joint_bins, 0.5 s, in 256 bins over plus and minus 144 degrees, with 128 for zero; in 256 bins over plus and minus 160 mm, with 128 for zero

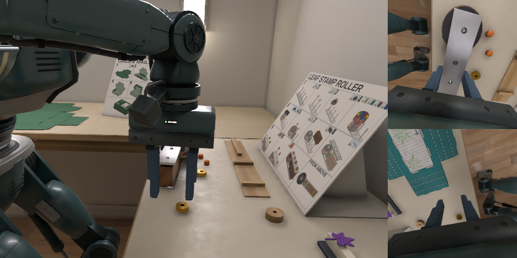R joints 112 68 -115 115 -84 83 -38, 400 -311 130, 0 0 -100, -99 11 0, 40. L joints 103 18 -115 107 -83 67 -13, 391 34 71, 0 -1 -100, 99 -13 0, 43. Torso joints 338. Base. Camera 410 -676 328, 5 96 -28, 100 -4 3

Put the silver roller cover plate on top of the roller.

128 128 128 128 128 128 128 92 127 128 128 128 127 128 128 78 128 128 128 128
